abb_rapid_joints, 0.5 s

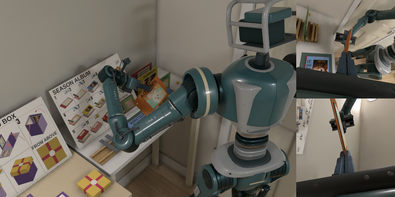R joints 50 -7 -108 59 -125 -75 33, 348 226 197, 6 69 72, -90 -28 34, 1. L joints -8 56 29 108 -61 101 -42, 332 333 241, 6 -84 -54, -90 -28 34, 1. Torso joints 474. Base. Camera -867 652 1155, 76 -20 -62, -26 -96 0
T_ROB_R: MoveAbsJ [49.5,-7.3,-108.3,58.9,-124.8,-74.5,32.9], vmax, fine, tool0;
T_ROB_R: g_MoveTo 0.8;
T_ROB_L: MoveAbsJ [-7.5,55.6,28.6,108.1,-61.0,100.6,-42.4], vmax, fine, tool0;
T_ROB_L: g_MoveTo 0.7;
Set_torso [474.2];
Set_base [0.0,0.0,0.0];

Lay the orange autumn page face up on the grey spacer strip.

T_ROB_R: g_MoveTo 0.0;
T_ROB_L: MoveAbsJ [-7.5,55.6,28.6,108.0,-60.8,100.7,-42.4], vmax, fine, tool0;
T_ROB_L: g_MoveTo 27.7;
Set_base [-0.1,0.0,0.0];
